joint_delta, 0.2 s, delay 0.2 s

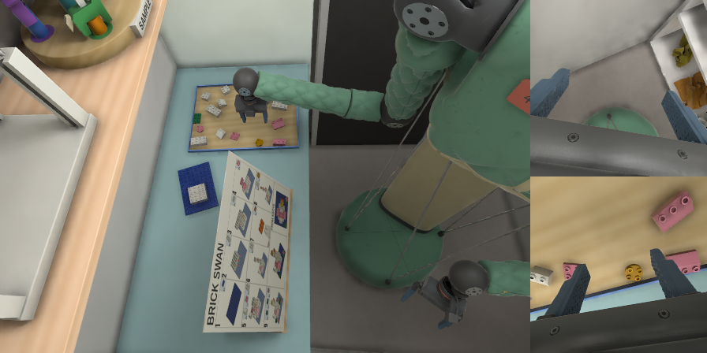R joints -19 -2 64 117 17 -106 89, 159 -679 85, 0 0 -100, -54 84 0, 72. L joints -17 36 -46 121 -16 -66 61, 361 144 -11, 50 0 -86, 0 -100 0, 110. Torso joints 916. Base. Camera 595 -147 1049, -26 -33 -91, -62 77 -11

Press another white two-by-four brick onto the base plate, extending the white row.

R455459577512539521491500 B500500500
